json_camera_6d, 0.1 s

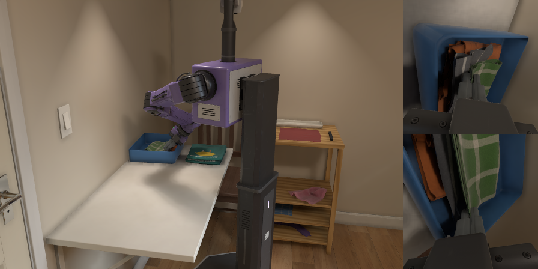R -161 20 2174, -68 65 34, -71 -69 -10, 4. L -192 69 2003, -68 64 35, -71 -70 -10, 4. Base. Camera 1526, 0 -95 -31
{"right": {"position": [-0.161, 0.020, 2.174], "rotation": [-0.172, 0.314, -0.934, -0.713, -0.694, -0.102], "gripper": 0.004}, "left": {"position": [-0.192, 0.069, 2.003], "rotation": [-0.182, 0.320, -0.930, -0.712, -0.695, -0.100], "gripper": 0.004}, "base": [0.000, 0.000, 0.000]}

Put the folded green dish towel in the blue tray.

{"right": {"position": [-0.162, 0.019, 2.175], "rotation": [-0.180, 0.313, -0.933, -0.712, -0.696, -0.096], "gripper": 0.019}, "left": {"position": [-0.192, 0.069, 2.002], "rotation": [-0.181, 0.319, -0.930, -0.710, -0.697, -0.101], "gripper": 0.019}, "base": [0.000, 0.000, 0.000]}
